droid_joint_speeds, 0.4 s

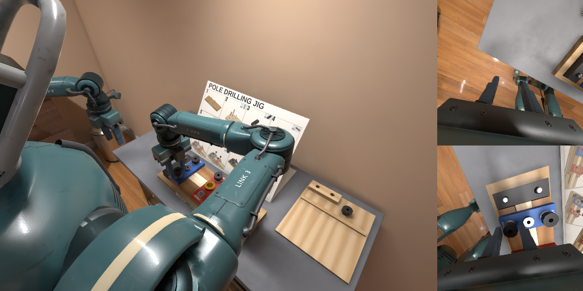R joints 86 8 -94 98 -95 87 -163, 379 42 94, 0 -1 -100, 95 -30 0, 35. L joints 99 73 -100 123 -88 88 -130, 364 305 142, -1 0 -100, 1 -100 0, 47. Torso joints 413. Base. Camera 35 -318 618, 65 37 -66, 48 -88 -2

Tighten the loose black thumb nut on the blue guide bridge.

[0.00, 0.00, 0.00, -0.01, 0.00, 0.00, -0.01, 1.00, 0.00, 0.00, 0.00, 0.00, 0.00, 0.00, 0.00, 0.58, 0.000, 0.000, 0.000, 0.000]
